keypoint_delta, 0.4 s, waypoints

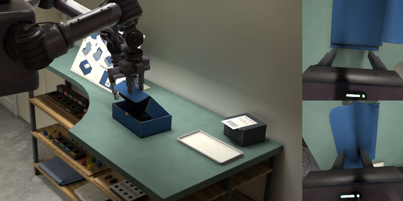R -41 734 1796, 6 100 4, 83 -7 55, 40. L -82 818 1933, 21 93 -31, -83 0 -56, 86. Base. Camera 901, 1 40 92, 100 -3 0

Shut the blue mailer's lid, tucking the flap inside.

R499500500504499502497500497 L502515496497500501498501498 B500500500
